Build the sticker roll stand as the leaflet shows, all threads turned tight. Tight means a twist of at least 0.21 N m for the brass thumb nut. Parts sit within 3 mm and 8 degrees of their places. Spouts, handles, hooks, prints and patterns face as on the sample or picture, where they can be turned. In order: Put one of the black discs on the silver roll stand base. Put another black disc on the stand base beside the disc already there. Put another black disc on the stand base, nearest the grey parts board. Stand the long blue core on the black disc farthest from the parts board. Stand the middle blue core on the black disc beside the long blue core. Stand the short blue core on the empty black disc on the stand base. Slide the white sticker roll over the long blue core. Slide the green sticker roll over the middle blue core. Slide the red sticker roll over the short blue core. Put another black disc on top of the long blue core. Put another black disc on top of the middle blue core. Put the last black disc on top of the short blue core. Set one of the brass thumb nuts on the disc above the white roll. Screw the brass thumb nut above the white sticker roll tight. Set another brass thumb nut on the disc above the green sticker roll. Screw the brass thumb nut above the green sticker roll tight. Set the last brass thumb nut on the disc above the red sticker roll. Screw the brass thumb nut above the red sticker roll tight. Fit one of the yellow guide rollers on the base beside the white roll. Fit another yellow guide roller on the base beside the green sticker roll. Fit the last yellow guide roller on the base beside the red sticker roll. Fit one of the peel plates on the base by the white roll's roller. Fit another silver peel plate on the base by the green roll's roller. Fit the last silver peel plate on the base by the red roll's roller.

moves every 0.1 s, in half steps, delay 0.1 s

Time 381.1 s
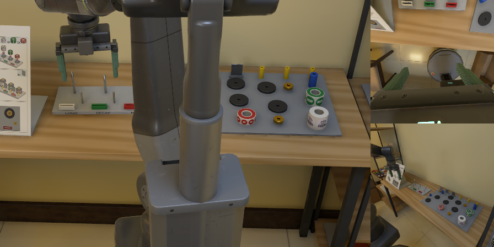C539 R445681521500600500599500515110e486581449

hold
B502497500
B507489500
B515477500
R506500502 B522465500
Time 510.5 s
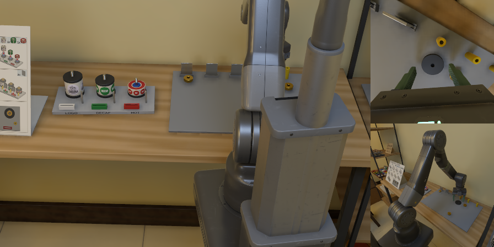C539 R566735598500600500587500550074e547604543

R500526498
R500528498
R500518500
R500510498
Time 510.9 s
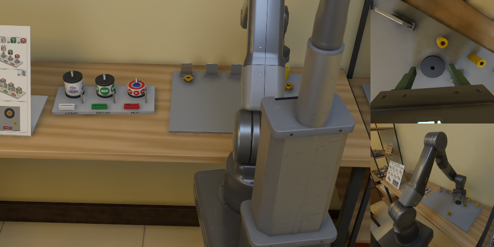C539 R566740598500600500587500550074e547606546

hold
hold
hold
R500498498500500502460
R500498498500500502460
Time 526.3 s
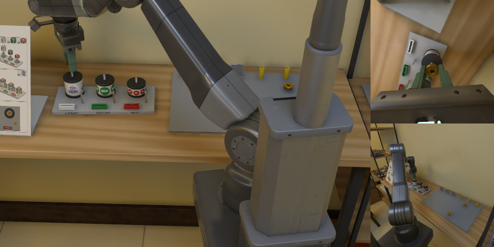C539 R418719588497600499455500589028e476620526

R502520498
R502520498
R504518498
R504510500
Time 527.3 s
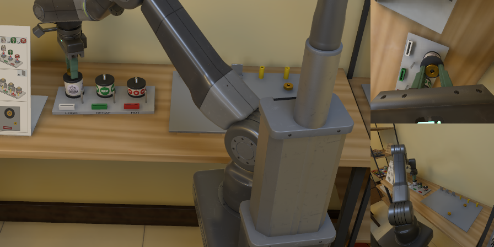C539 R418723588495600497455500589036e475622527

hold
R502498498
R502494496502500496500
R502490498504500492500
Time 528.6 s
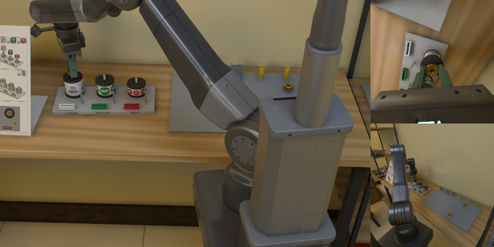C539 R418723588500600500477500597028e474622526

R502502500500618500500
R502502500500620500500
R502502500500620500500
R502502502498620500500
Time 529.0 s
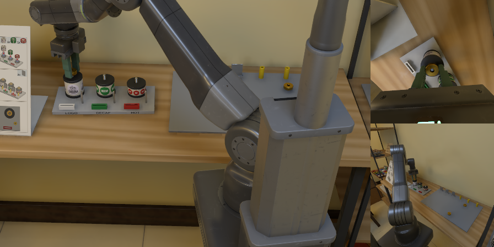C539 R418723587500600500559500580028e474622526

R502502502498620500500
R504502502500620500500
R504502504500620500500
R504502504500620500500
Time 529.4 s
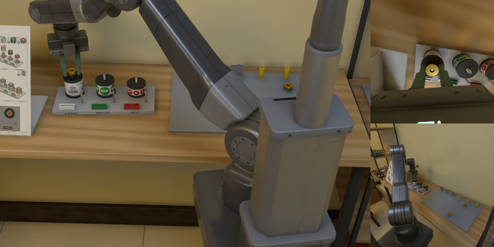C539 R418723587500600499600500506028e474622526

R506502504500622500500
R506502504500596500511
R508502504500548500500
hold
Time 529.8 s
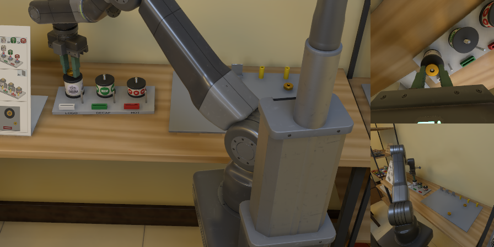C539 R418723588499600500583500444039e474622526

hold
R500496496502472500500
R500496496502426500500
R502496498500390500500
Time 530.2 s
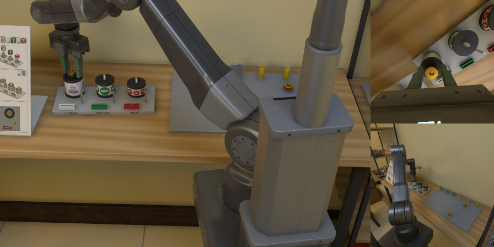C539 R418723588499600500594501465039e474622526

R502498498500378500500
R502498498502378500500
R502498498502378500500
R502496498500378500500
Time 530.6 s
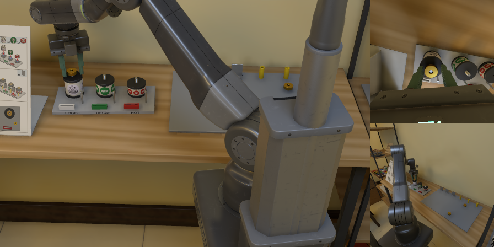C539 R418723588500600500586500551039e474622526

R502498498500378500500
R502498500500378500500
R502498498502378500500
R502496498502378502500
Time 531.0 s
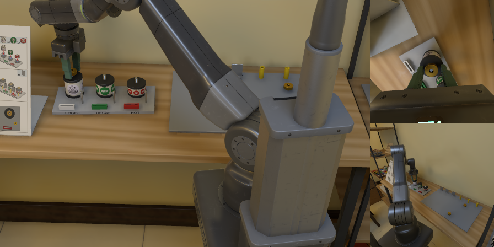C539 R418723588500600500514500599039e474622526

R502496498500376502500
R502498500500378500500
R502498498502378500500
R500498498502378500500
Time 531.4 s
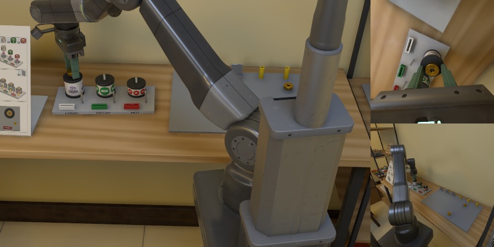C539 R418723588500600500431500573039e474622526

R502496498502378500500
R502498498500404500461
R502498498500452500500
hold
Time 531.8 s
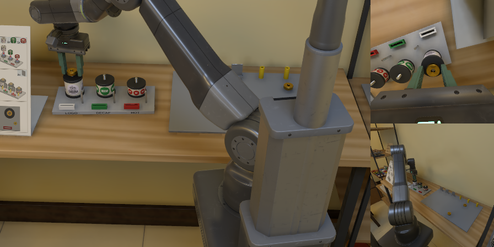C539 R418723588500600500401500515032e474622526

hold
R506498498500500500500
hold
R504498498500528500500
R504498498500576500500
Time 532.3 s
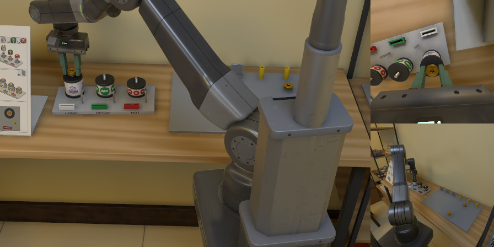C539 R418723588500600500401500516029e474622526

R504498498500610500500
R504498498498622500500
R504498498498624500500
R504498498500624500500
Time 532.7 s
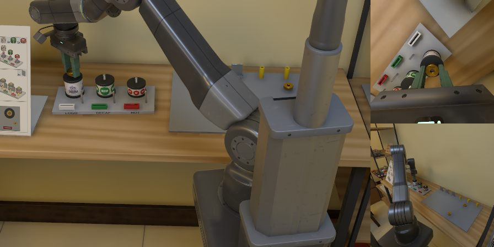C539 R418723588499600500441500581029e474622526

R504498500500624500500
R504498500498622500500
R504498500498622500500
R504498500498622500500
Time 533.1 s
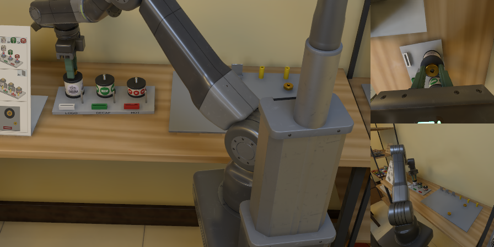C539 R418723587499600500527500596029e474622526

R504498500498622500500
R504498502498624500500
R504498502500624500500
R504498502500622500500
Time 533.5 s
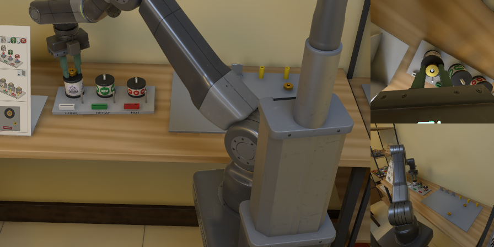C539 R418723587500600499592500539029e474622526

R504498502500622500500
R506498502500624500500
R506498502500596500510
R506498502500548498500
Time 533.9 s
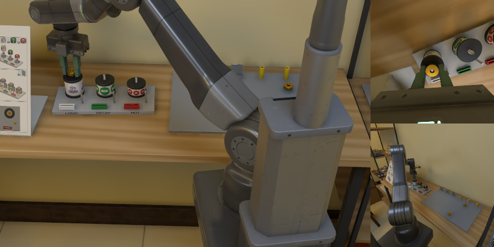C539 R417723587499600500589501454029e474622526

hold
hold
R502498498502472500500
R502498498502426500500
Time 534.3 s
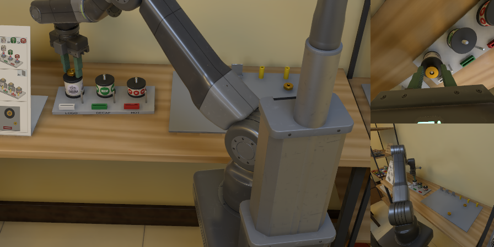C539 R418723588500600500584500445039e474622526

R502496498500392502500
R502496498500380500500
R502498498500378500500
R500498498502376500500
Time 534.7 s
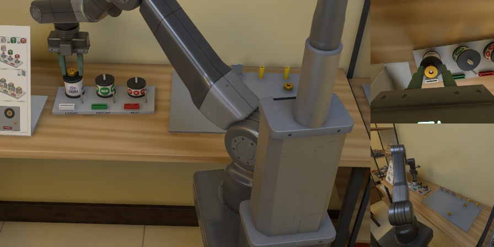C539 R418723588500600500598500519039e474622526

R502498498502376502500
R502498498500378500500
R502498498500378500500
R502498498502378500500
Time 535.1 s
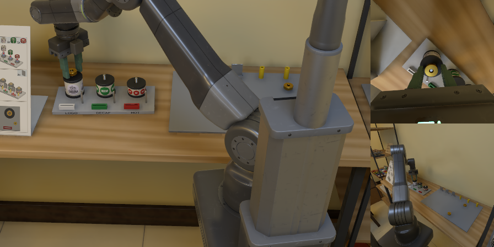C539 R418723588500600500546500589039e474622526

R502498498502378500500
R502498498500378500500
R502498500500378500500
R502496500502378502500
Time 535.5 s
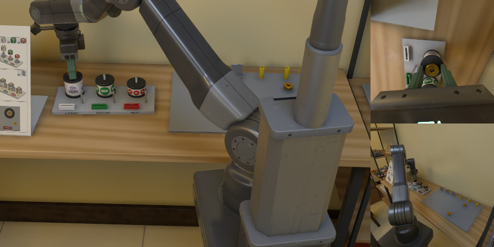C539 R418723588500600499459500591039e474622526

R502498498502376502500
R502498498502376500500
R502498498500404500461
R502498498500452500500
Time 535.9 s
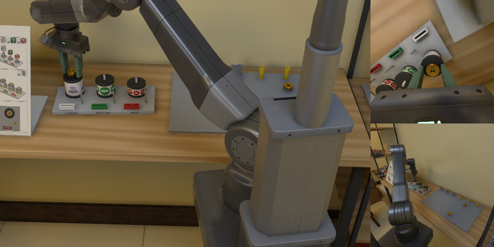C539 R418723588500600500403500526039e474622526

hold
hold
hold
hold
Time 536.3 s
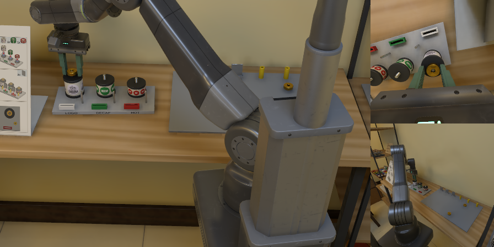C539 R418723588499600500401500514029e474622526

hold
hold
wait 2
R504496498500550500500
R504496498498600500500
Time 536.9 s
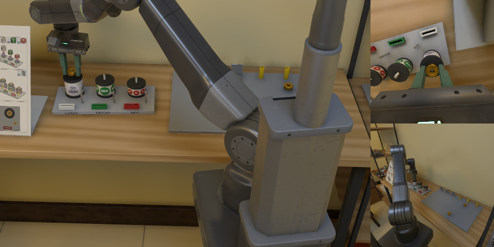C539 R418723588499600500404499527029e474622526

R504498498498622500500
R504498498498624498500
R504498498498624498500
R504498498498622500500
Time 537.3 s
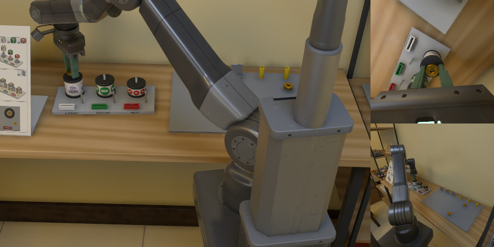C539 R418723588499600500461500592029e474622526

R504498498498622500500
R504498500498622500500
R504498500498622500500
R502496500498624500500
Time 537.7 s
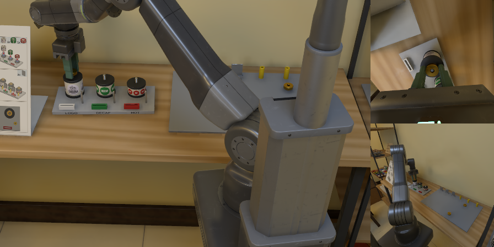C539 R418723587499600500547500588029e474622526

R504496502498624500500
R504496502498622500500
R504496502500622500500
R504496502500624500500
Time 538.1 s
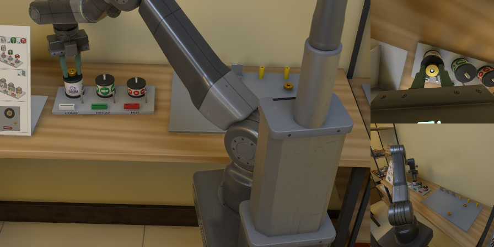C539 R418723587500600499598500518029e474622526

R504496502500624500500
R506496502500614500510
R506496502500572500500
R506496502500528498500
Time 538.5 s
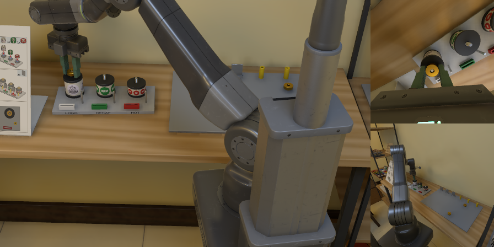C539 R418723588499600499584500446039e474622526

R504498500
R500500498502492500500
R502498498502450502500
R502496498500404500500
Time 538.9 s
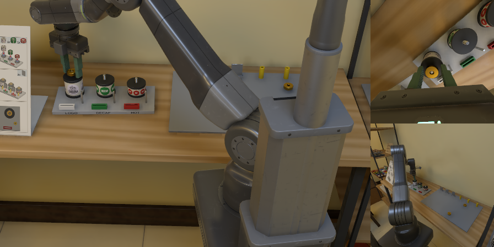C539 R418723588499600500590501456039e474622526

R502498498500382500500
R500500498500378500500
R502498498502378500500
R502498498502378500500
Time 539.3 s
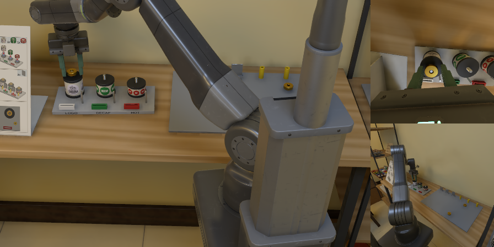C539 R418723588500600500591500541039e474622526

R502498498500378500500
R502498498500378500500
R502498500500378502500
R502496498500378502500
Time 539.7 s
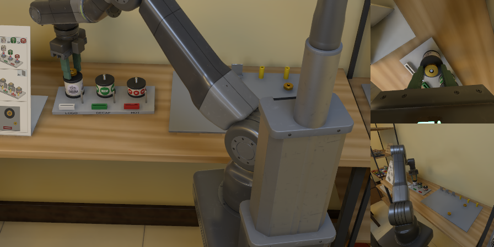C539 R418723588500600500525500597039e474622526

R502496498502376500500
R502498498502376500500
R502498498502378500500
R502498500500378500500
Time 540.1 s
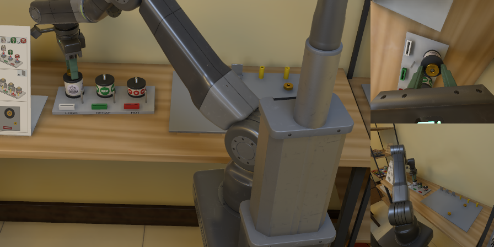C539 R418723588500600500440500580039e474622526

R502498498500378500500
R502498498502386502461
R502498498502428502500
R502496498500472500500
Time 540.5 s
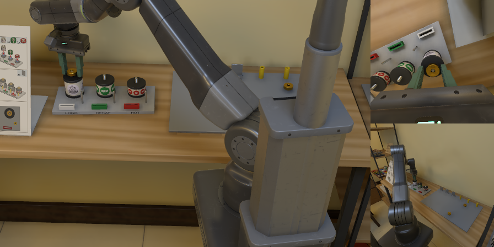C539 R418723588499600500401499517033e474622526

hold
hold
hold
R506498498500510500500
R506498498500550500500
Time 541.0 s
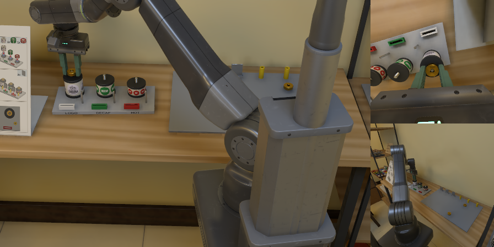C539 R418723588499600500401499515029e474622526

R506498498500596498500
R504498498498620498500
R504498498498624500500
R504498498498624500500
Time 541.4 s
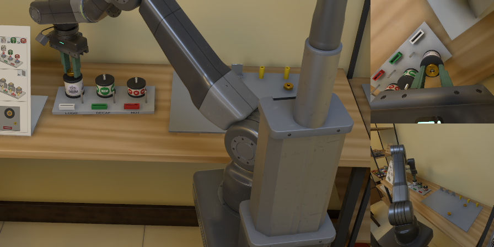C539 R418723588499600500432500574029e474622526

R504498498498624498500
R504498500498624498500
R504498500498624500500
R504498500498624500500
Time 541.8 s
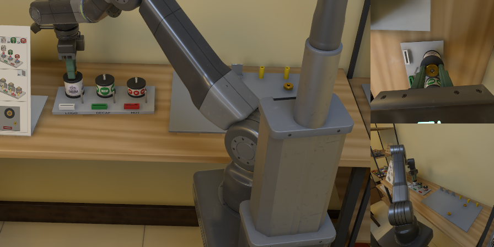C539 R418723588500600500516500599029e474622526

R504498500498622500500
R504498500498622500500
R504498502500624500500
R504498502500624500500
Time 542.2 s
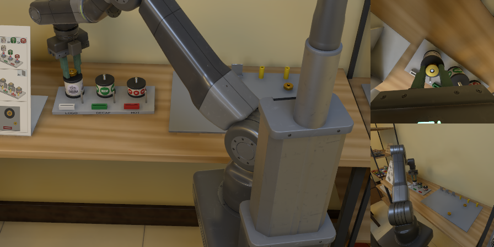C539 R418723587500600500587500550029e474622526

R504498502500624500500
R506498502500624500500
R506498502500616500510
R506498502500574500500
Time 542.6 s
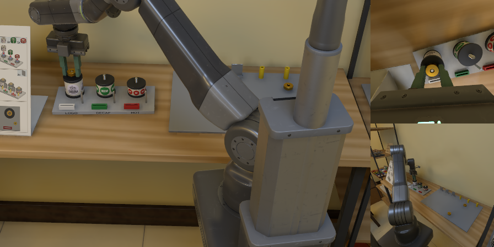C539 R418723587500600500593500463029e474622526

R506498502500528500500
hold
R502498498500492500500
R500498498500450500500
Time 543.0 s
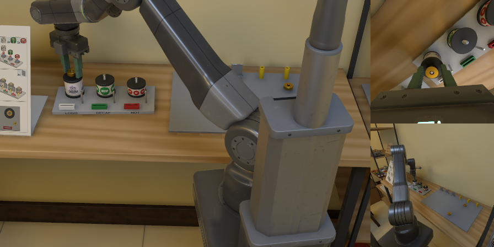C539 R418723588500600500583500444039e474622527

R502498498500404500500
R502498498502382500500
R502498498502378502500
R502496498500378500500
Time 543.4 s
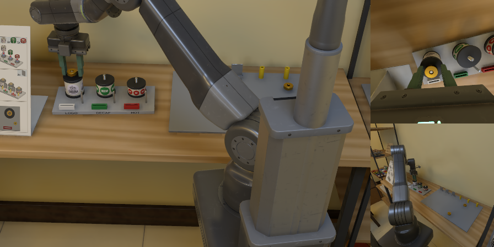C539 R418723588500600500600500509039e474622526

R502498498500378500500
R502498498502378500500
R502498498502378500500
R502496498500378500500
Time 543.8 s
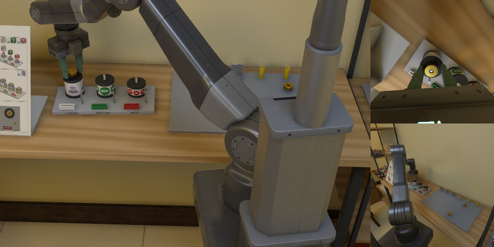C539 R418723588500600500555500583039e474622526

R502498498500378500500
R502498500500378500500
R502498498502378502500
R502498498502378502500
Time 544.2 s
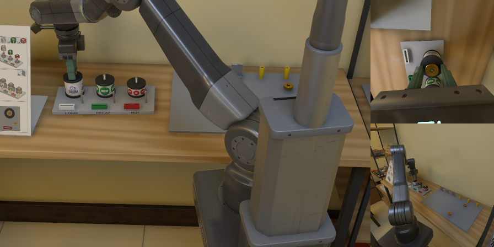C539 R418723588500600500469500595039e474622526

R502498498502378500500
R502498500500376500500
R502498498500384500461
R502498498502428500500
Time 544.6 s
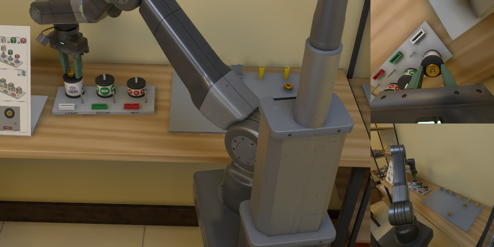C539 R418723588500600499407500536039e474622527

R502498498502474500500
R502498498500496500500
hold
hold
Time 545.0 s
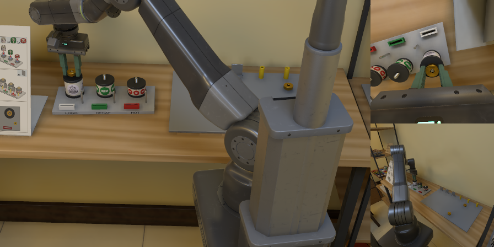C539 R418723588500600500401500514029e474622526

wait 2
R506498498500550500500
R506498498498600500500
R504498498498622500500
R504498498500626500500
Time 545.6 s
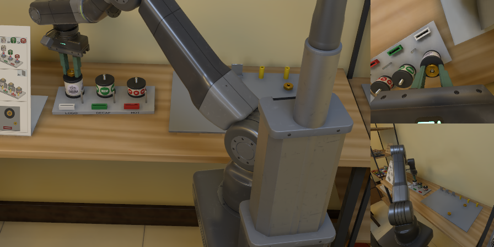C539 R418723588499600500417500556029e474622526

R504498500500626500500
R504498500498624500500
R504498500498624500500
R504498500500624498500
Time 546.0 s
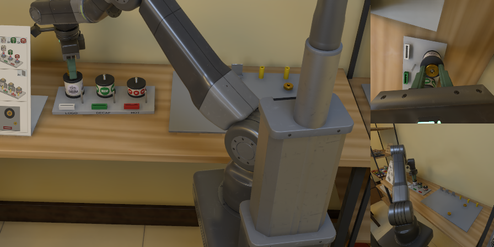C539 R418723588499600500493500600028e474622526

R504498500500624498500
R504496500498624500500
R504496500498624500500
R504496502500624500500
